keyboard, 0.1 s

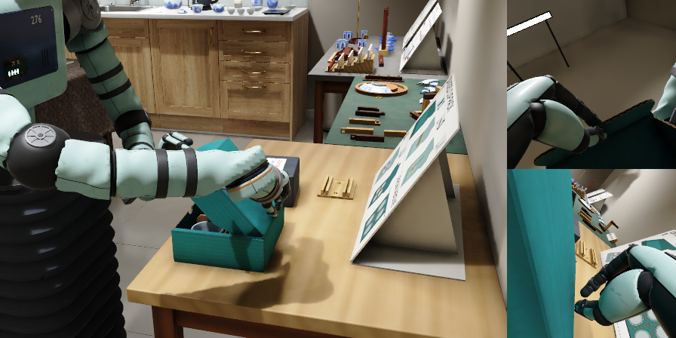R 35 441 907, 9 94 34, 47 -34 81, 0, tips 11 31 104, 14 49 105, 5 37 63. L -114 350 942, 75 0 -67, 0 100 0, 0, tips 13 -34 104, 14 -44 106, 5 -38 52. Base. Camera 521, 0 37 93, 100 1 0

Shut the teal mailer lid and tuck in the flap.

R> d1 z2 thumb 1 0 0 L> f1 thumb -1 7 3 index -1 -8 5
